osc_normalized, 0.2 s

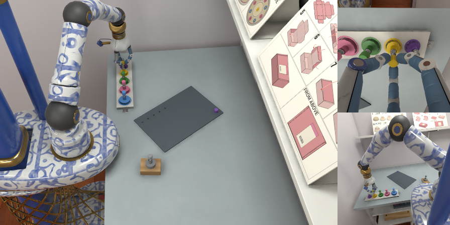R 253 488 89, 0 -1 -100, 50 87 0, 14, tips 0 -15 146, 12 7 146, -14 8 146. Base. Camera 337 -819 1220, 7 65 -76, 99 -10 0

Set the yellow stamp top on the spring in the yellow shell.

[-0.002, -0.003, -0.003, 0.000, 0.000, 0.000, 1.00, 0.000, 0.000, 0.000, 0.000, 0.000, 0.000, 0.000, 0.000, 0.000, 0.000, 0.000, 0.000]
